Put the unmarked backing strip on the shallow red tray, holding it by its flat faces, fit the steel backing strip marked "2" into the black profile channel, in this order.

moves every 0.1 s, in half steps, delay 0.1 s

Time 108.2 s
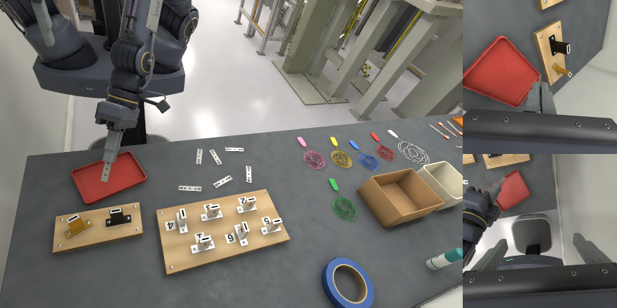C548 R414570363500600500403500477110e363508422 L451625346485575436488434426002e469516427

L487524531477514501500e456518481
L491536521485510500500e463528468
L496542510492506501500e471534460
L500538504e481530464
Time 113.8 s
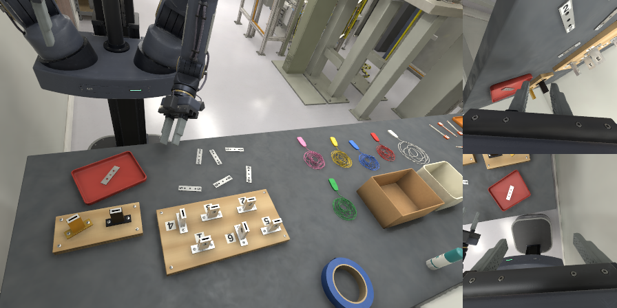C548 R414570363500600500403500477110e363508422 L483632371487552415577451458035e496524421

L537510517502476527495e539516501
L539510516502476527500e538516504
L539508516501476528500e539516506
L540510518501476528500e544518512
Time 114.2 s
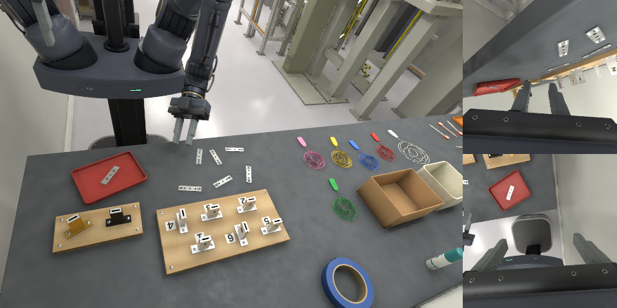C548 R414570363500600500403500477110e363508422 L491634374491551414591470473030e505527421

L538510519501476528496e557518522
L537510517502476525500e560516531
L535508516502478525500e555514534
L524506512501484519500e539512527
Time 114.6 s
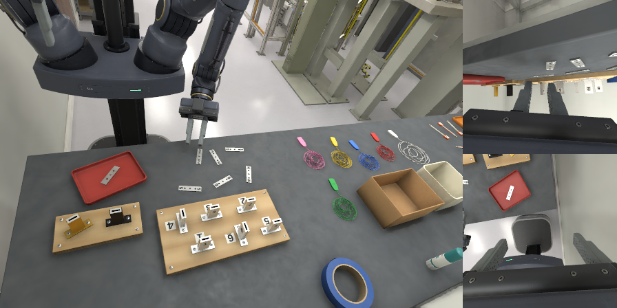C548 R414570363500600500403500477110e363508422 L499637378497550413599490490026e516531426

L516502508500490511500e525508520
L509500505500496504500
hold
L498500501500500500500
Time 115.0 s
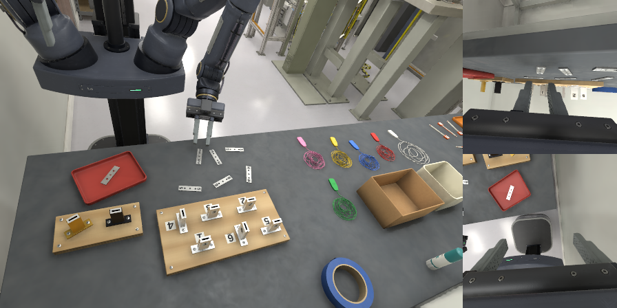C548 R414570363500600500403500477110e363508422 L504638380499550413600500499026e523533431

hold
L498500501
L498506501
L497516499e516522491
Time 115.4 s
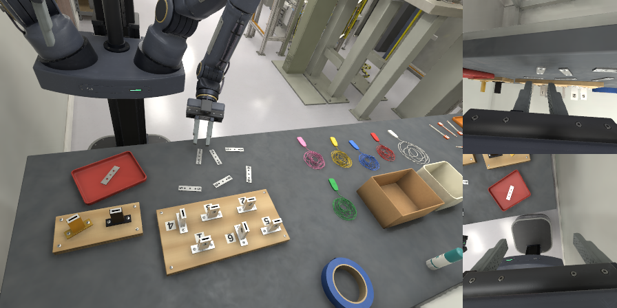C548 R414570363500600500403500477110e363508422 L504638379499550413600500499026e523533430

L498522496e526532494
L498524496e531536496
L497520499e525530498
L498514501e520522501
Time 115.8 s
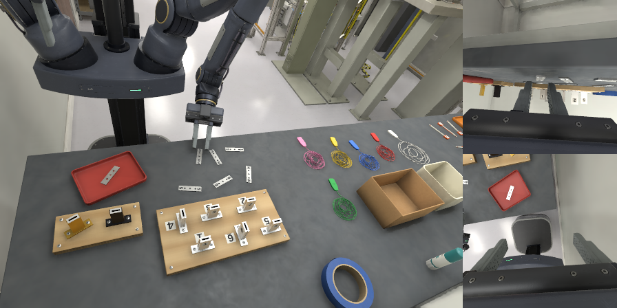C548 R414570363500600500403500477110e363508422 L503643379499550413600500499026e527539429

hold
L501502502
hold
L501502502500500500475
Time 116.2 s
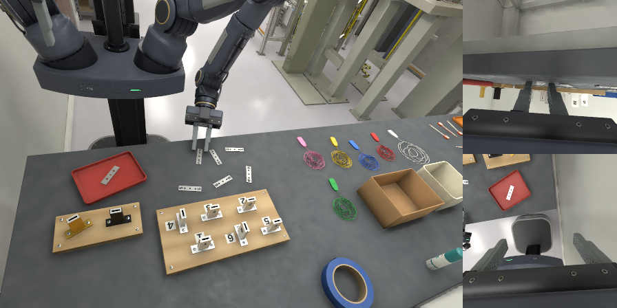C548 R414570363500600500403500477110e363508422 L503644378499550413600500499026e530541429

hold
hold
hold
hold
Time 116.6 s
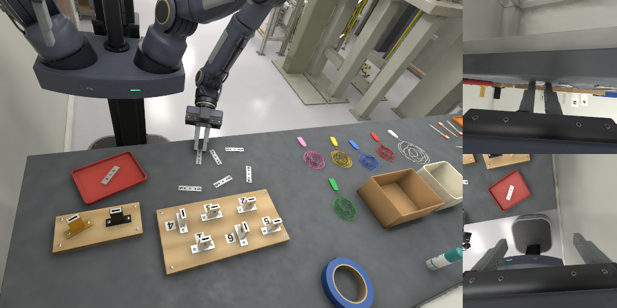C548 R414570363500600500403500477110e363508422 L503644379499549413600500499014e530542429

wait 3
L498492501
L498478501
L495460498501502497500
L494450496500506496500
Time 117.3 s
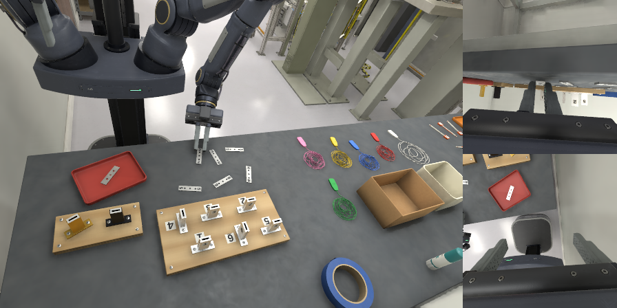C548 R414570363500600500403500477110e363508422 L503643378499550413600500499014e529539431

L488456487501516491500
L482468477502524488500
L479478470502530484500
L477484470501532482500
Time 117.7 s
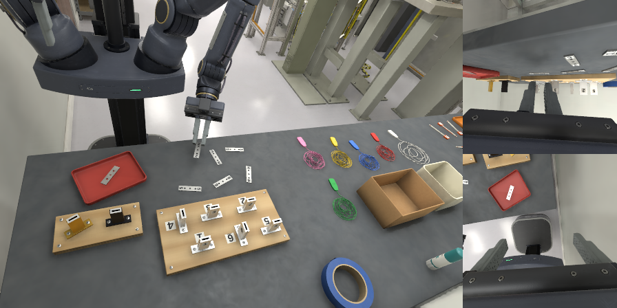C548 R414570363500600500403500477110e363508422 L501634375493551414599494488014e524529438

L475486471501532482500
L475488471501534482500
L476486469501534482500
L477488470501532482500
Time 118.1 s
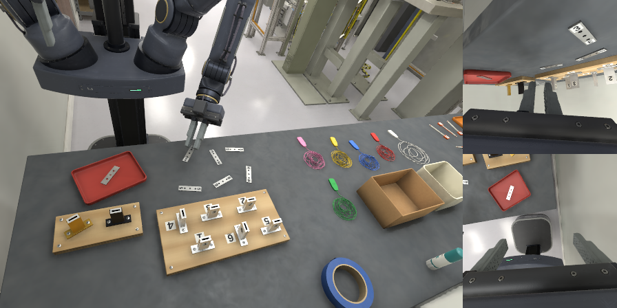C548 R414570363500600500403500477110e363508422 L496631368479554418592482464014e521526440

L477488470501532482500e490494497
L478488472501532482500
L484490481501524487500
L489492489501514491500
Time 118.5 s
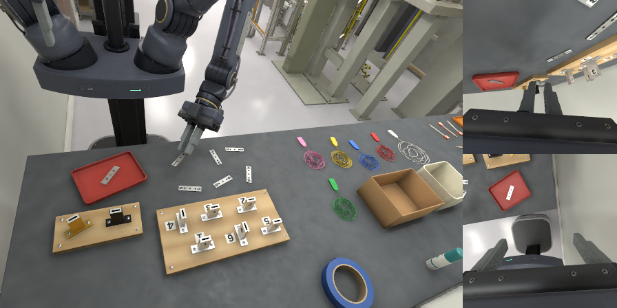C548 R414570363500600500403500477110e363508422 L491629362468559426577471443014e519525440

L493494492500510496500e512506504
L490498491500512496500e531518511
L487502495502512495500e557538524
L490500491501510493500e583560539
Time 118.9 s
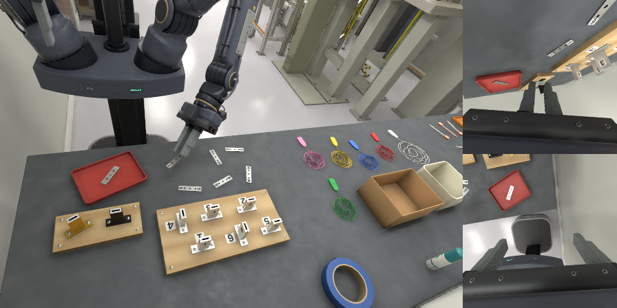C548 R414570363500600500403500477110e363508422 L490628359463561430569467436014e522526441

L494498490499510492500e598588544
L496492491498510494500e600608550
L495486493498510496500e575596541
L494486492498510496500
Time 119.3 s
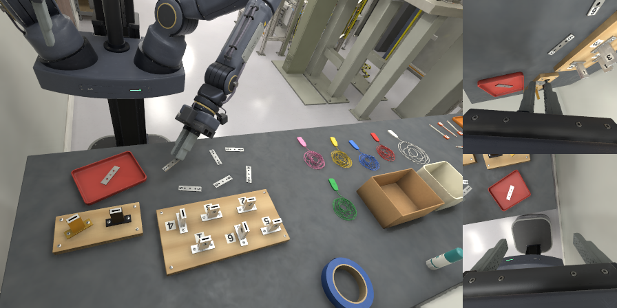C548 R414570363500600500403500477110e363508422 L488628357461563433562464430014e541543450

L490492491498510496500
L490494491500510496500
L489494489501514491500
L484490481501522487500
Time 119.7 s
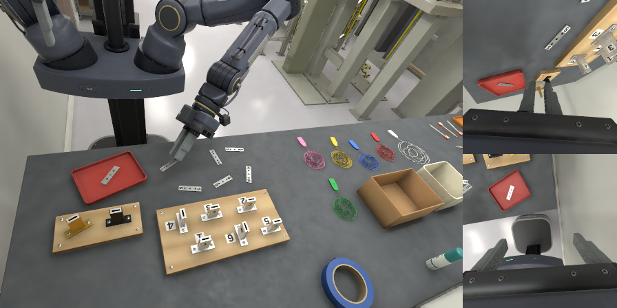C548 R414570363500600500403500477110e363508422 L487626355459565436556462426014e548555453

L479488474500530485500
L478488472501534482500
L478488472501534482500e495538450
L478488472501532482500e490530448
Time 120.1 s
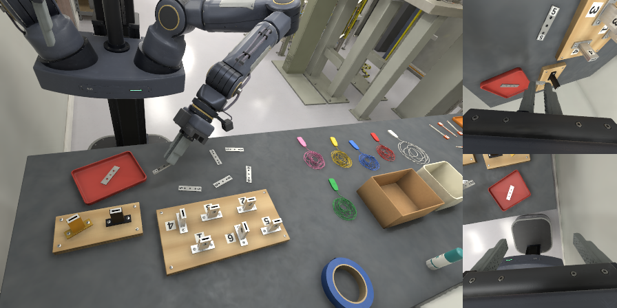C548 R414570363500600500403500477110e363508422 L484625350454570446535458416014e550564446

L480488472501532482500e484522446
L480488472501532480500e477510443
L480488473501532480500e475510445
L480486473501532482500e470506443
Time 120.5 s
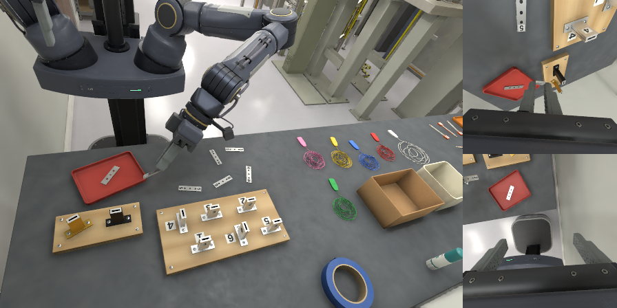C548 R414570363500600500403500477110e363508422 L479623343452577458508456410014e547569435

L482486473501532482500e465502441
L482488473501532482500e461498442
L482488471501532482500e456498440
L482488471501532480500e452496442
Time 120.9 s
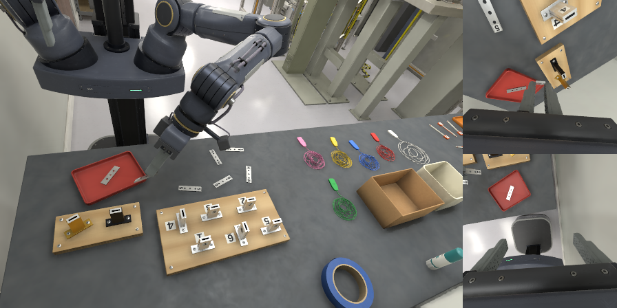C548 R414570363500600500403500477110e363508422 L476620337454584471480458411014e540569423

L482488473501532480500e452500446
L483488475501532482500
L484488472501532482500
L484488472501532482500
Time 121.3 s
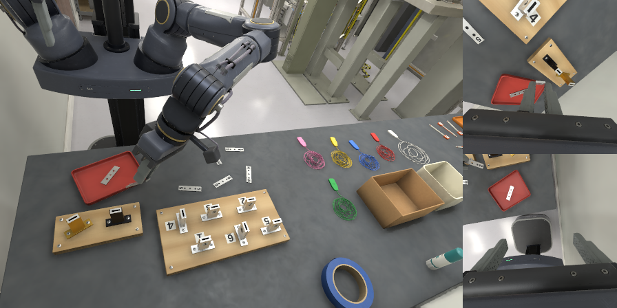C548 R414570363500600500403500477110e363508422 L472618331460590483454464419014e530569411

L484486472501532480500
L484486472501532480500
L484488472501532480500
L486488471501532482500
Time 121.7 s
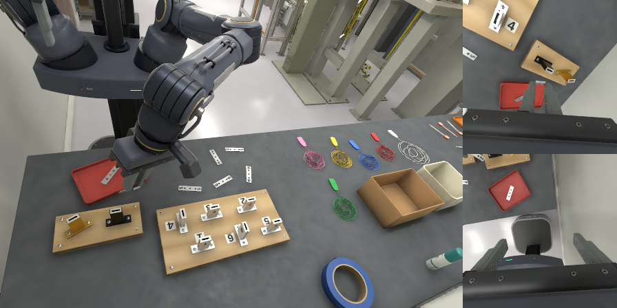C548 R414570363500600500403500477110e363508422 L469615324470595492431473433014e516567401

L486488471501532482500
L486488471501532480500
L486494476499528483500
L491504482499520487500
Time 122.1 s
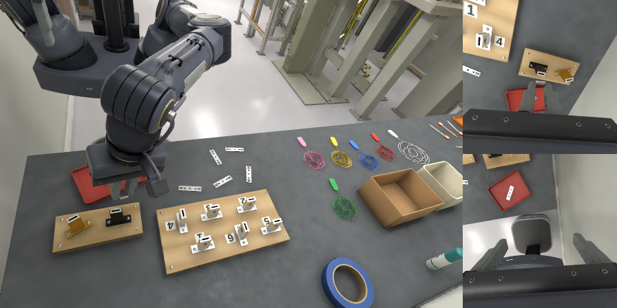C548 R414570363500600500403500477110e363508422 L466613317482598500414484452014e497566393

L496510491501512491500
L497512499500506496500
L499510503
hold
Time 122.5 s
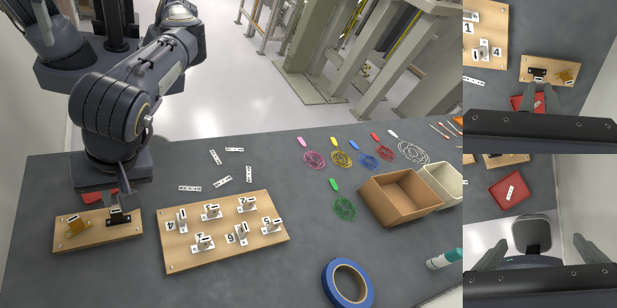C548 R414570363500600500403500477110e363508422 L464615314488599502408490462014e486568390

hold
hold
L499504503
L500510504
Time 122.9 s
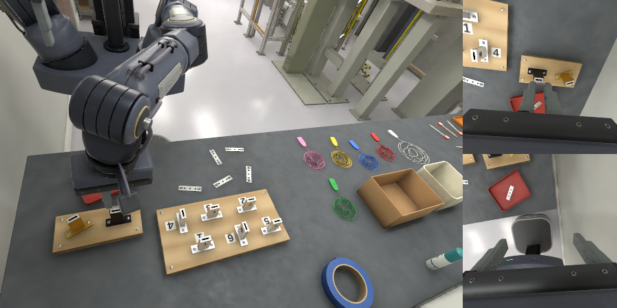C548 R414570363500600500403500477110e363508422 L465616314488599502408490462014e486568390

L500514504
L500514504
L499512503
L500510500
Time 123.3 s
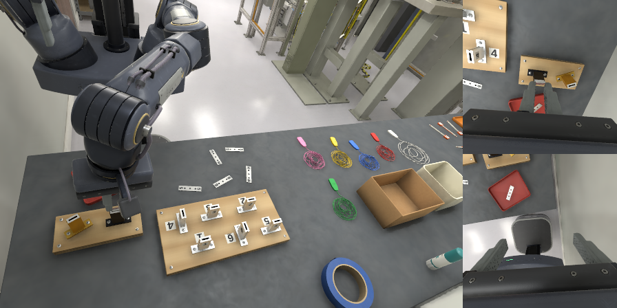C548 R414570363500600500403500477110e363508422 L464619315488599502408490461014e488569390

L500506500498502501500
L501504502495502498500
L500502506487500495500e548494513
L500500511479500491500
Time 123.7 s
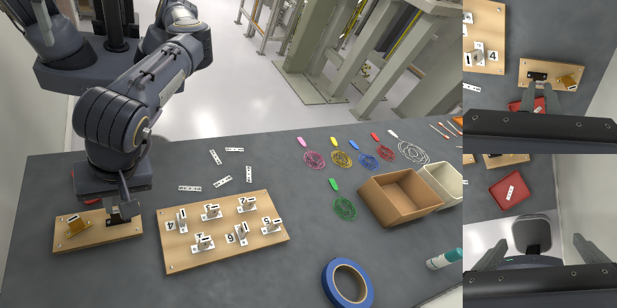C548 R414570363500600500403500477110e363508422 L464620314489599499408490462014e489570390

L497500514474502489500
L496500517472502485500
L494502518473502481500
L493504516473502481500
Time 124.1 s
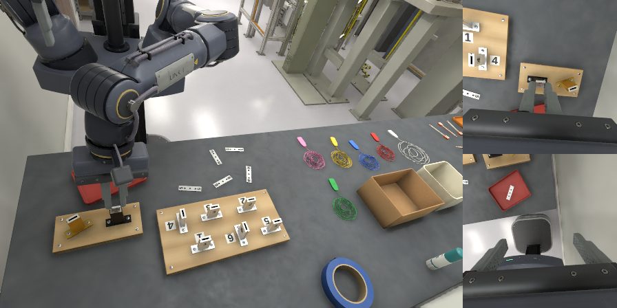C548 R414570363500600500403500477110e363508422 L464620316499598478407491465014e503564396

L493506516477502486500e519482516
L495508513483502490500e512492508
L496508510491502493500
hold
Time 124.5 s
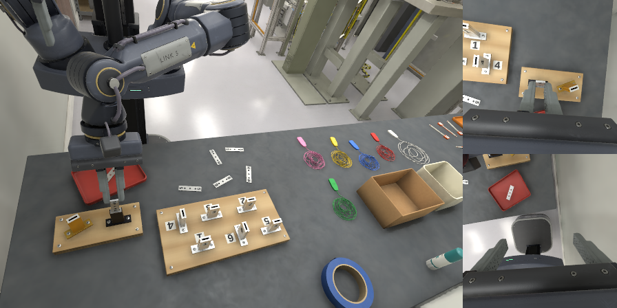C548 R414570363500600500403500477110e363508422 L462619318509592462406495467014e508559400

hold
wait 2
L502506504503500501500
L502504504502500504500
L503502503502500506500
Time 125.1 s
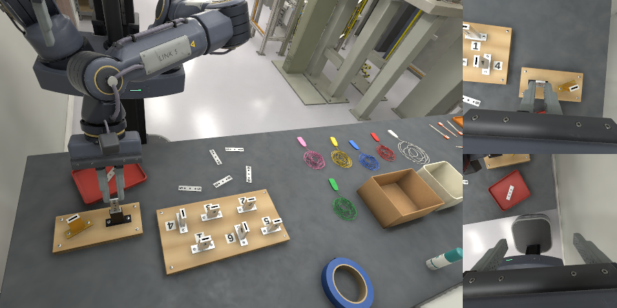C548 R414570363500600500403500477110e363508422 L462619319509592461405495468014e508558400

L502500504502500504500
L502498504501500502500
L502498504
hold
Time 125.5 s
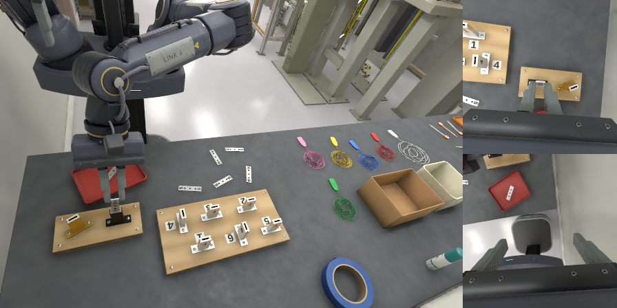C548 R414570363500600500403500477110e363508422 L463619319506592461406492468014e510558401

hold
L499500503499500498500
L499502503497500497500
L497504503495500493500
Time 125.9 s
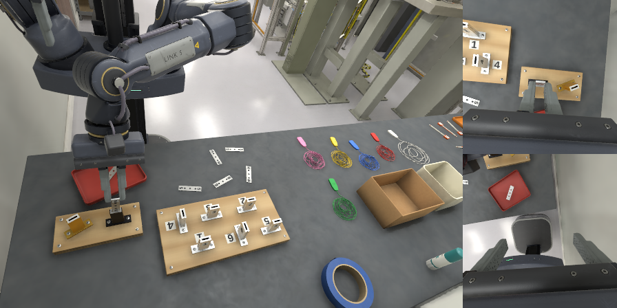C548 R414570363500600500403500477110e363508422 L463620319506592461406493468014e510558401

L498504505494500492500
L498502505494500492500
L497500503495500493500
hold
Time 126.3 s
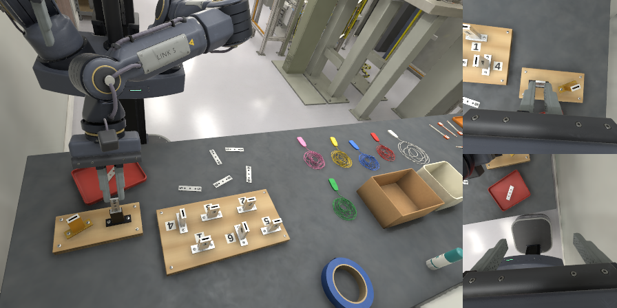C548 R414570363500600500403500477110e363508422 L462621319511590457405497468014e509557401

hold
hold
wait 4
L497502503495500493500
L495508504492500490500
